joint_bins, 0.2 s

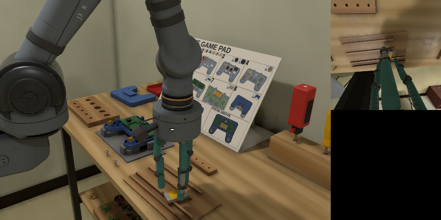R joints 58 -52 27 136 -4 19 -63, 404 -160 45, 0 0 -100, 78 -63 0, 52. Torso joints 695. Base. Camera 135 -668 486, 39 82 -41, 90 -43 0

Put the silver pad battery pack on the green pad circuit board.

130 125 132 131 129 118 122 104 128 128 128 128
